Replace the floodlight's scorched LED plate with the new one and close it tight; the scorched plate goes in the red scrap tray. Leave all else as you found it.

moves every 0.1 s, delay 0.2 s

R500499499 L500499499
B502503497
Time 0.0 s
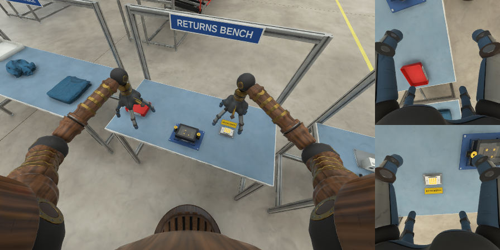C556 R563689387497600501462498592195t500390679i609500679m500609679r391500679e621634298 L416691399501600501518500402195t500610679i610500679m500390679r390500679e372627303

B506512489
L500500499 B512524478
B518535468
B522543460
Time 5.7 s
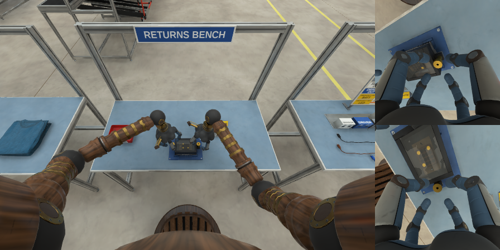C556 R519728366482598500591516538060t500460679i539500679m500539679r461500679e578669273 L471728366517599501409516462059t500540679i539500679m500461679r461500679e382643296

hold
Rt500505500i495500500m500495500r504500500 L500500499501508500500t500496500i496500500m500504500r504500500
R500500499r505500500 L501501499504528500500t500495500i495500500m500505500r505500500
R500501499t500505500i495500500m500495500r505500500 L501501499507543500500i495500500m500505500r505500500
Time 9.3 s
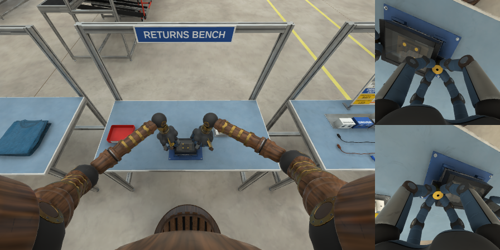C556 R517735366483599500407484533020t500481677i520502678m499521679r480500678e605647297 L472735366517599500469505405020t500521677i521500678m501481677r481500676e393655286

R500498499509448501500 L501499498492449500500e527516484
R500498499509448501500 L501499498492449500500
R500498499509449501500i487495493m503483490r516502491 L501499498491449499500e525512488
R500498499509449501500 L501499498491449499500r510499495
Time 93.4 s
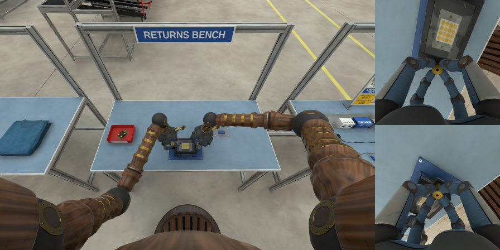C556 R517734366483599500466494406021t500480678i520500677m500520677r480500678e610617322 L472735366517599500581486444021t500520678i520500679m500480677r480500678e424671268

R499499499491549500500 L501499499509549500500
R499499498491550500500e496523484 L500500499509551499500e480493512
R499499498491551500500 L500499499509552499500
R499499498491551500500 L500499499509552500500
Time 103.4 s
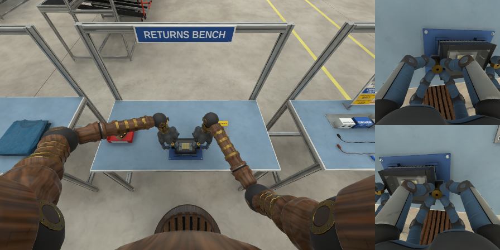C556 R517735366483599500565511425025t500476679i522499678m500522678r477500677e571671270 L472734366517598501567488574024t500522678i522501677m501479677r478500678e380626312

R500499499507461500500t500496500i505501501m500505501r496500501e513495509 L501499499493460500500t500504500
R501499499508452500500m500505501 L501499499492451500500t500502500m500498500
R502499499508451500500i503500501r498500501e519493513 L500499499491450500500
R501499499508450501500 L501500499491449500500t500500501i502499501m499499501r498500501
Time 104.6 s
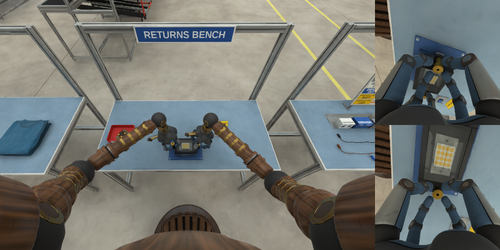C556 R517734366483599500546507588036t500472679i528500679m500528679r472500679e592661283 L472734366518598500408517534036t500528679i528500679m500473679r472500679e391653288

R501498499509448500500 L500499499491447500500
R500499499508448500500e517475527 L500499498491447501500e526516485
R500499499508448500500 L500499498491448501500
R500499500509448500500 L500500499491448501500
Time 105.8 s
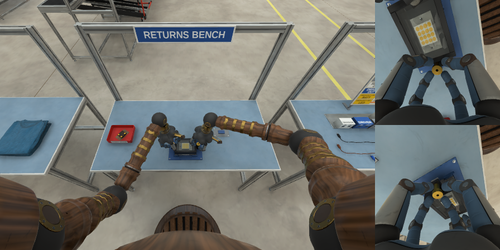C556 R517735366483599500408484466032t500474678i526500678m500526678r474500678e611628313 L472734366517598500550491414031t500526678i526500678m500475678r475500678e422671269

R500499499508453500500t500502502i499500502m500499502r501500502e497477518 L500499499492453500500t500495497i492500496m500508496r508500496
R500499499508456500500m500499502 L500499498493456500500t500496498
R500499499505473500500t500504500i496500500m500496500r504500500 L500499498496473500500m499507497
Rt500501500i499500500m500499500r501500500 L500499499499491500500
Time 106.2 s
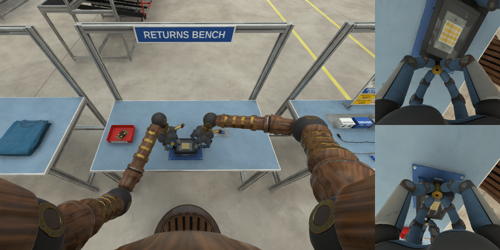C556 R517735366483599500455492411029t500476678i524500678m500524678r475500678e610618321 L472735366518598500594483472024t500522676i521501676m501478677r479500676e426672267

Rt500504498i495500498m500495498r505500498
Rt500507496i491500495m500491495r509500495 L500499498500500500500
Rt500505498i494500497m500494497r506501497
R500499499499503500500t500505498i494500497m500494497r507501497 L500499499500504500500
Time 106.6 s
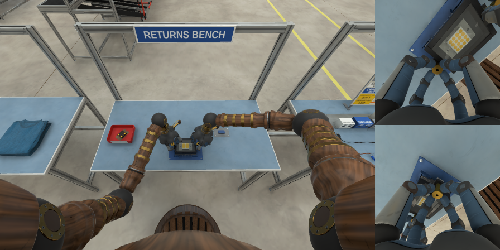C556 R517735366483599500478496403023t500479679i521500678m500521678r478499678e610615323 L472735366517598500598483496023t500521676i521501676m501478677r479500676e428672266

R500498499496520500500r507500497 L500499499504521500500e492497507
R500498499493538500500 L500499499507539500500
R499499498493546500500t500505497i493501497m499492496r508499496 L500499499508547500500i495500498r506499497
R499499498493548500500t500506497i492501496m499491495r509499495e500522484 L500499499509548500500m501506497r506497497
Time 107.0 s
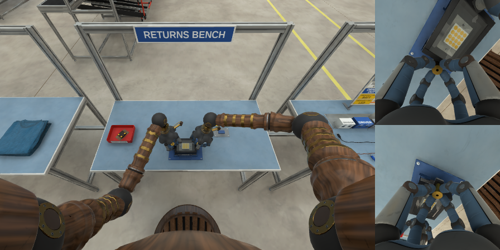C556 R517735366483599500457492410021t500480678i520499678m500521678r479500678e610617322 L472735366517599500595483474022t500521676i521500676m500478676r479501676e427672267

R500499499492547500500t500507497i491501496m499490495r510499495 L500499499509548500500i495501498m502506497e487496508
R500499499491547500500i491501495 L500499499508548500500i495502497
R499499498492548500500t500506497 L500499499508548500500
R499499498492548500500m499489494r509498496e495524481 L500499499509549499500r506497497e482494510
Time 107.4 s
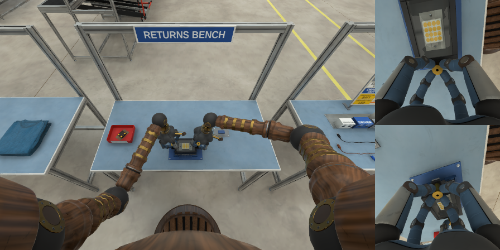C556 R517735366483599500408484463021t500481678i520500678m501521678r480501678e611627314 L472735366517599500552492415022t500520676i521500676m499479676r479501676e423671268

R499499498492549501500 L500499499509551499500
R499499499491551500500e491525480 L500500499509552500500r507496497
R500499499491552500500 L500499499509552500500m501506497
R499499499491552500500e486524479 L500499499509553500500i496501498e474487518
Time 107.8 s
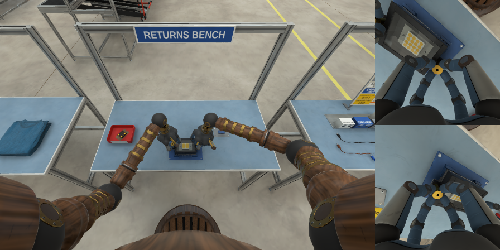C556 R517735366483598500409484539021t500480678i520500678m501521678r480500677e609638305 L472735366517599500477504403021t500520676i520501676m500479676r479501676e416669271

R499499499491552500500 L501499499509553500500
R500499499491552500500 L500499499509553499500
R500499498491552501500i489501495m497490495r507498497e481522479 L500499499509553499500e472480523
R500499498492552500500 L500500499509552499500m501505498
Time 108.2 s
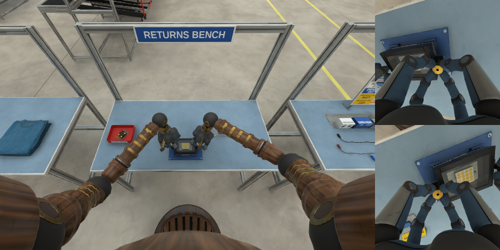C556 R517735366483599500466494594021t500480678i521500678m501520678r481500677e603649295 L472735366517599500414515452021t500521676i520501676m501480676r479500676e405664277

R499499499492551500500 L500500499509552499500r507499497
R499499499491551500500e476519482 L501499499509553500500
R500500498491552500500 L501499499509553500500i497500499m500505497r507500496
R500500499491552500500e475514485 L501500499509553499500
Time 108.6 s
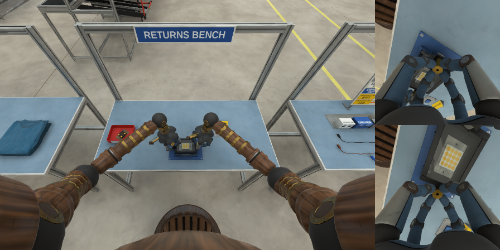C556 R517735366483598500544508589020t500479679i520500678m500520677r480499677e594659284 L472735366517599500407516532021t500521676i520501675m501480676r479499677e393655286

R499500498492552500500 L500499499509552499500m500504498r507500496
R499500498492552500500t500508495i490501494m499492496r507500496e477510488 L500499499509552499500t500497498
R499499498491551500500 L501499499509552499500r507500496
R500500498491550500500e482505494 L501499499509552499500
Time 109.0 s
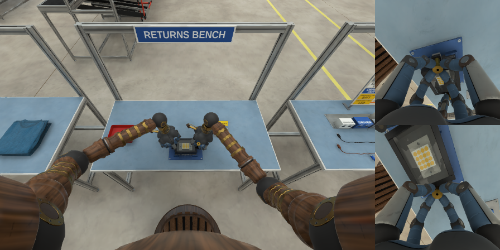C556 R517735366483598500595517528020t500479679i520500678m500519677r480499678e583666276 L472735366517599500460507592021t500521676i520501676m501480676r479500677e385644297

R499500498492549500500t500506498i494501497m500495498r505500498 L501499499509551500500m500503498
R499499498492549500500t500501500i499500500m500499500r502500500 L501499499509550500500m500503499
R499499499493544500500t500499500i501500501m500501500r499500500e490502499 L501499499508545499500i496501498r506500497
R499500499496526500500t500499500i502500501m500501500 L500499499505526499500i495502498
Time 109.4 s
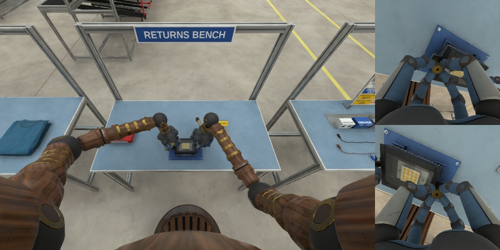C556 R517735366483599500586515451021t500479679i520499677m500519677r479499678e574670272 L472735366516599500538494592021t500521676i521501676m501480675r480500676e381633307

Rt500498500m499502500r498500500
Rr499500500 L501500499500501500500m501503499
Ri501501499 Lr506500497
hold
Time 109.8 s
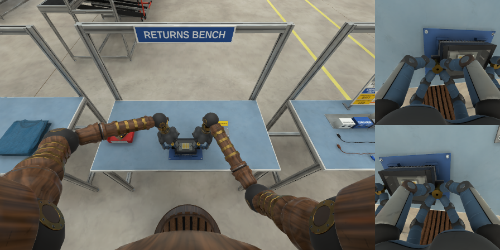C556 R517735366483599500565511425025t500477679i522499678m500521677r478499678e571671270 L472735366517599500566488574021t500522676i521501676m501480676r480500676e380627311

Lr506501497
Li495502498
R501499499
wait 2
R501500499504479500500t500497499i502500500m500502499r497500499 L501499499496478499500t500497499i496502498m500502499r504500498
R501500499508458500500t500496500i504500501m500505501r496500500e513496509 L501499499493457499500t500499500i499500500m500501500r501500500
R502499499509451500500i504500501m500505501r495500501 L501500499492450500500t500501500i500499500m499499500r499501500
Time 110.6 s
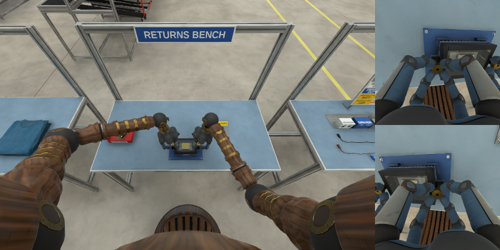C556 R517735366483598500566512426026t500476679i523500677m500522678r477499678e571671270 L472735366517599500566489574021t500522676i521501676m501480676r480500676e380627312

R502498499508450500500t500498500i503500501r497501501 L501500499491449500500t500502500i501499500m499499500r499501500
R501499499508450500500i502500501r498501501e521491515 L500500499491448500500
R501500500509449500500m501501501 L500500499491447501500
R502499499509448501500e524488517 L500500499491447501500e515523482
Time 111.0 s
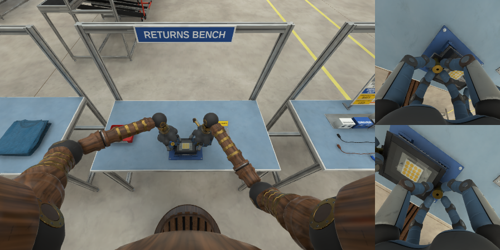C556 R517735366483599500598517488035t500472679i527500678m499527678r473499679e576669273 L472734366518598500501500600024t500523676i523502677m501479676r479500676e382637303

R501499498508448501500 L501500499491448500500t500499500
R501499499509449500500e526483522 L500499499491448500500
R501499499509449500500 L500499499491447500500
R501499500508448500500e525480525 L501500499491447500500
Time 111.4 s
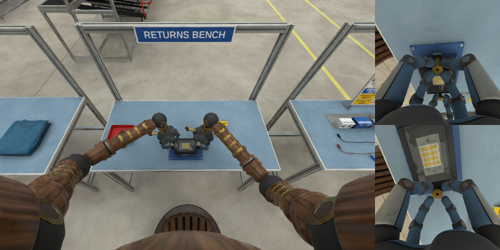C556 R517735366483599500576513564036t500472679i528500679m500528679r472500679e587665279 L472735366518598500428513568025t500523676i523501677m501479676r478500677e387648293

R500499499508448501500 L500500499491448501500
R500499499509448501500e522477525 L500499499490448501500
R500499499509448501500 L501499498491447500500
R500499499509448500500 L501500498491447500500
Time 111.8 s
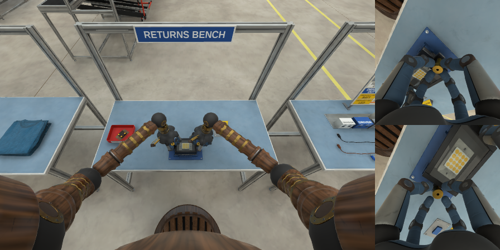C556 R517735366483599500506501600036t500472679i528500679m500528679r472500679e598656288 L472734366518598500402518492025t500523677i523501676m501478676r478500677e397659283

R500498499509449500500e514473527 L500500499491448501500e525511489
R500498499508449500500 L500500499491448501500t500500499
R500499500508448500500 L500499499491447500500r501501499
R500499499509449500500 L501500498491448500500e519507493
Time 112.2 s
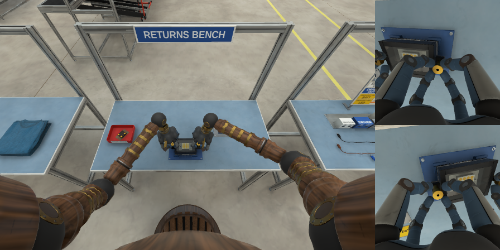C556 R517735366483599501432488572036t500472679i528500679m500528679r472500679e606645298 L472735366518598500440511421025t500523677i523501676m501478676r478500677e409666275

R500499499509450501500t500501500i499500500m500498500r501500500 L500499498491450501500t500505503i504499502m499495502r496500501
R500499499508451500500i497500499m500497499r503500499e503475523 L500499499492451501500t500504502i502499501m499498501r498500501
R500499499508452500500t500500501i499500500m500499500r501500500 L501499499492452500500t500500501i497499499m499503499r503500499
R499499499508453500500t500501500i497500499m500497499r503500499 L500499499492452500500t500495497i491500496m500509496r509500496
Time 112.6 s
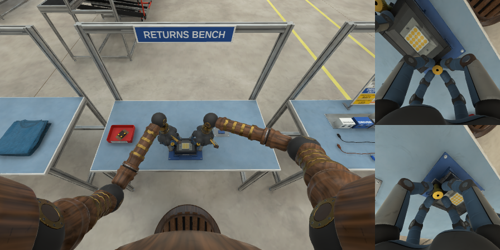C556 R517735366483598501402483500036t500472679i528500679m500528679r472500679e610634308 L472735366518598499516496401027t500524676i523501677m501477677r477500677e419670270

R500499499508453500500i500500501m499500500r500500501 L499500499492452500500t500500501i502500501m500497501r498500501e507500499
R500498498508453500500t500505499i496500500m500496500r504500500 L500499499492452500500t500501501i502500501m499500500r498500501
R500498499508453500500t500505500i496500500m500496500r504500500e496477519 L500499498492452500500t500499500i498499499m499504498r503500499
R499499499507458500500i495500500m500495500r506500500 L500499498493457500500t500494497i491500496m500510496r509500496
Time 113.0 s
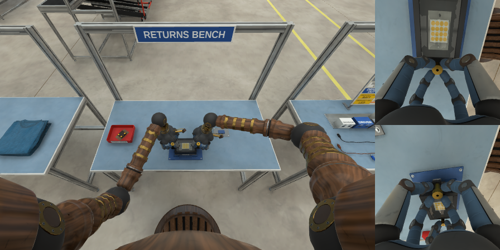C556 R517735366483598500428487432033t500473679i525500678m500525678r475500679e611623317 L472735366518598500579486440025t500523676i521501676m501478677r478500676e424671268

R500499499504476500500t500504500i496500500m500496500 L500499499496475500500m500509496
Rt500501499i497500498m500497498r504500498
R500499498500499500500t500504497i493500495m500493495r507500495
Rt500504497i492500495m500491495r509500494 Li494499497
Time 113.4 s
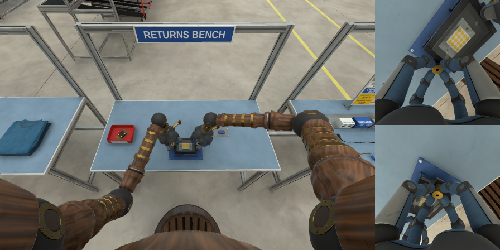C556 R517735366483598500477496403024t500478679i521500679m500522679r478500680e610615323 L472735366518598500598482496022t500521676i520501676m501479676r480500676e427672266

R500499499t500505497m500492496r509501495
R500498499500505500500 L500499498501505500500
R500498499496523500500 L500499499504523500500
R500499499493540500500e501517488 L500499499507540500500e490497507
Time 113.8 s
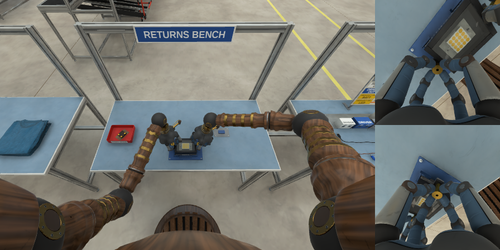C556 R517735366483598500478496403021t500479677i520500677m500520678r479499678e610616323 L472735366518598500598482496022t500521676i520501676m501479676r480500676e427672266

R500498499492546500500i492501496m500491496r510500495 L500499498509547500500r506499497
R500498499492547500500i491501496m499491495 L500499499509548500500
R500499499492547500500 L501499499508548500500e486495510
R500499499492547500500m499490495r509499495 L500499499508548500500m501508497
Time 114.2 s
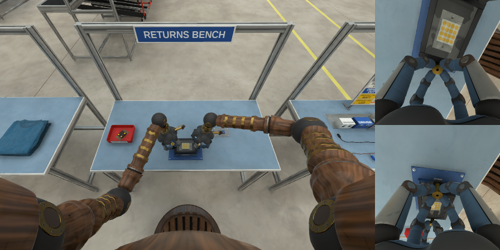C556 R517735366483598500433488427021t500480677i520499678m500521678r479500678e611622318 L472735366517598500583486446022t500521676i521500676m500479676r480501676e425672267

R500499499492548500500e496521483 L500499499509548500500t500499500i494501497m502508496r506498497
R500499499492549500500i491501495 L500499499509549500500e483494510
R500499498492549500500m498490494r508499496 L500499499509550500500
R500498498491549500500 L500500499508551499500m502507496r506497497
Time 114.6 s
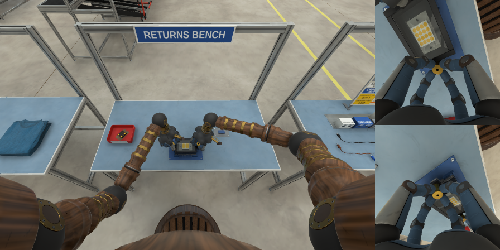C556 R517735366482598500402482493021t500480677i520500678m501521678r480501677e611633309 L472735366517599500524496403022t500521676i520500676m500479677r480501676e420670269

R500499499491550500500e488524481 L500499499508551499500e475490516
R500499499491551500500 L501499499509552500500i493501497r506497498
R500499499491551500500i490501494r506498497 L501499499510552500500e473485518
R500499499491552500500 L500499498509552499500i494500497
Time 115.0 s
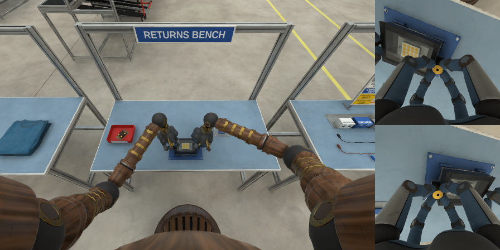C556 R517735366483598500425487565021t500480677i521500678m501520678r481500677e607644300 L472735366517599500449509415021t500521676i520501676m501480676r480501676e411667273

R500499498491552500500e481522480 L500500499509553499500m500506497r507497497
R500499498492552500500 L500500499509553500500
R500499499492552500500i489502494m498492496r506499498 L500499499509553500500
R500499499491552500500e476517483 L500499499509553499500i495500498r507498496
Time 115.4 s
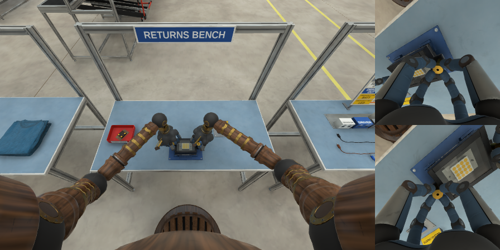C556 R517735366482598500495500600021t500479677i521500678m501520677r481500677e599655290 L472735366517599500403517481021t500521676i520501676m501480676r479500677e399661281

R500499499491551500500t500506497 L500500499509552499500t500497499
R500499499491551500500m498493497e475514485 L501500500509552500500i496500498
R500499498491552500500 L501499500509553500500r508499496
R500500498492552500500e477510488 L501499499509553499500
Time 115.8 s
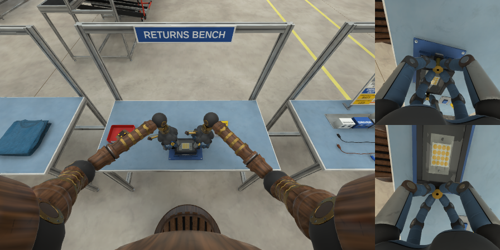C556 R517735367483598500569512572021t500479678i520500678m500519677r480499677e589663280 L472735366517599500421514560021t500521676i519501676m501480676r479500677e389651291

R500500499492551500500i490500495 L501499499509552499500m500505498
R500499499492550500500 L501499499509551499500
R500499498492550500500t500504498i494500498m500496499r505501498e485505496 L501500499509550499500i496500499m500504499r507499496
R500500498492549500500t500501499i499500499m500499499r502500499 L501500499509550499500m500503499
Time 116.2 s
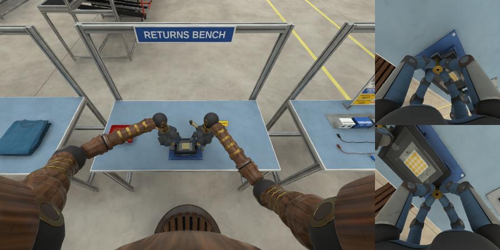C556 R517735366482598500598518498021t500478678i519500677m499519677r479499678e578668274 L472735366517599500490502599021t500522677i520501675m501481676r479500677e383639302

R500500499492544500500t500499500i501501500m500501500r500500499 L501499499508546499500t500498498i496500499r506500497
R500500499495526500500i502501500r500500499 L501499499505527500500i496500499m500502499r505500498
R500499499499508500500 Lt500498499i496501499r504500498
R500499499 Li495501498m500503499r506500497
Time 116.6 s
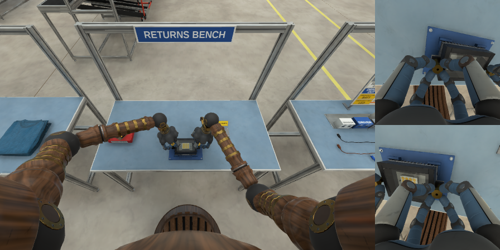C556 R517735366482598500571512430023t500478678i520499677m499520677r478499679e571671270 L472735366517599500561489579021t500522677i521501676m501480676r480500676e380628311

Lt500497498i494501497m500505498r507500496
R500499499501495500500t500497500i502500500m500503500r497499500 L501500499499495499500t500498499i496501498m500503499r505500498
R500499499504476500500i503500500m500504500r496499500e509496507 L501500499495476499500t500499500i499500500m500501500r501500500
R501499499508458500500m500504499 L501500499492458500500t500501500i501500500m500499500r499500500
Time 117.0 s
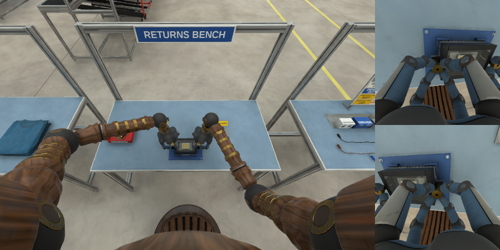C556 R517735366483598500565511425024t500477678i522500677m499521677r478499678e571671270 L472735366517599501566488574022t500522677i521501677m501480676r480500676e380627311

R502499500509452500500m500501500r499500500e517494510 L501500499492450500500t500502500i502499500m499498500r498500500
R501499499509451500500t500499500i502500501m500502501r498501500 L501500499492449500500m499498500
R502499499509449500500t500498501i503500501m500502502e521491514 L501499499491448500500
R500499498508448500500m500503502r498501501 L501499499490447500500
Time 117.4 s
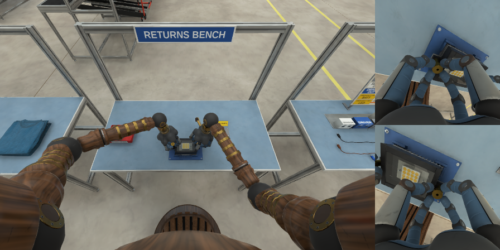C556 R517735366483599500594516471030t500474678i524500677m499524676r474498678e575670272 L472735366518598500518497598024t500523677i522502677m502479677r478499677e381635304

R501499499508449500500i502500501e524488519 L500500499491447501500e515523482
R501500499509449501500t500499500 L501500499491448501500
R501499500509448501500i501500500e527484521 L501499499491448500500t500501500i502500500m500498500r498501500
R501499499509448500500i501500500 L500499499491447500500t500502501i502500501m500497501r497501501
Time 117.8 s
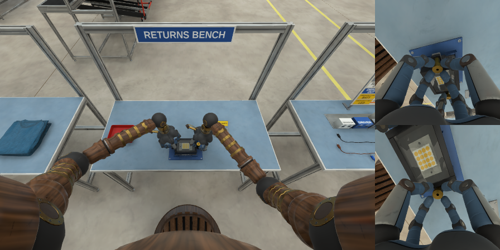C556 R517735366483599500586514549035t500473679i527500678m499527679r472499679e584666277 L472735366518598500441511580026t500524677i523501677m501478677r478499677e386646295

R501499499508448500500e525479525 L500500499491447501500i503500501m500497501r497500501
R500499499508448500500 L500500499491448501500t500502501i503499501m499497501r497500501
R501498500509448500500e521476526 L501500499491448500500t500502501i503499501m499497501r497500501
R500499499509448501500 L501500499491447500500t500502501
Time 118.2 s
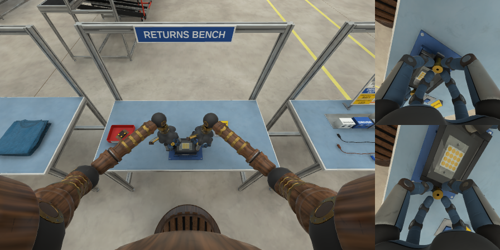C556 R517735366483599500524504597036t500472679i528500679m499527679r472499679e596658286 L472735366518598500402518510030t500525677i525501677m501475677r475500677e395657284

R500499499508448501500e517474526 L500499499491447501500m500498501
R500499499508449500500 L500499498491448501500
R501498500509449500500 L500499499491448500500e523509491
R500499499509448500500 L500500499491448500500
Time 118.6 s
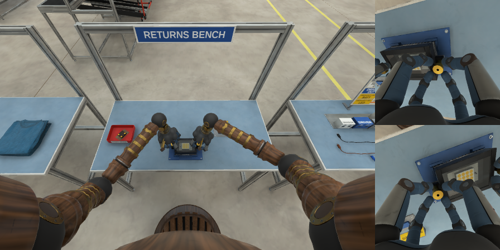C556 R517735366483599500446490584036t500472679i528500679m499527679r472499679e605648296 L472735366518598500427513433035t500527678i527500678m500473678r473500678e407665276

R500499499508449500500e507473525 L500500499491449501500
R499499499508450500500t500501500i499500500m501499500r502501500 L500500498491449501500t500499500m500501500r500500501
R500498499508451501500t500502499i497500498m501496498r504501498 L500499499492450500500i498500499m500503499r502500499e512503497
R500499499508453501500t500501500i499500500m500499500r501500500 L500499499492452500500i500500501m500501500r501500500
